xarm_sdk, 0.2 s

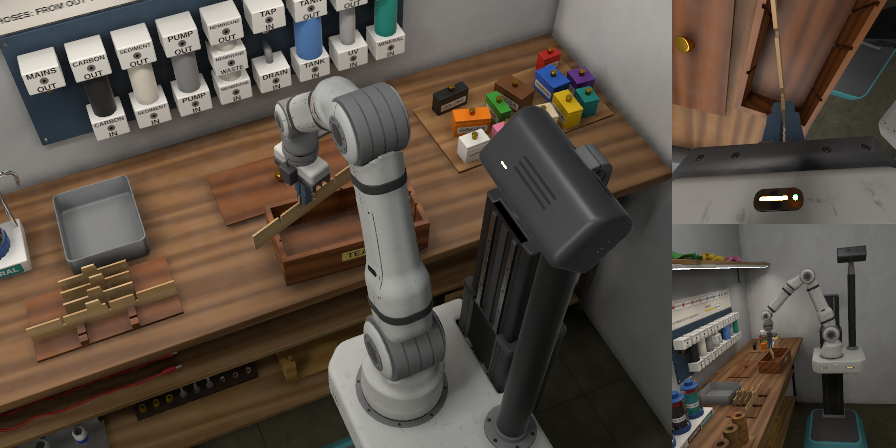R 81 -419 174, 1 0 -100, -36 93 0, 3. Base. Camera 404 638 1463, -21 -59 -78, -92 38 -3
arm.set_servo_cartesian([80.9, -418.7, 174.4, -179.9, 0.5, -158.7])
arm.set_gripper_position(25)
base.move(0.0, 0.0, 0.0)

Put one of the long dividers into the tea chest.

arm.set_servo_cartesian([38.2, -422.4, 172.3, -179.9, 0.0, -174.2])
arm.set_gripper_position(0)
base.move(0.1, 0.0, 0.0)
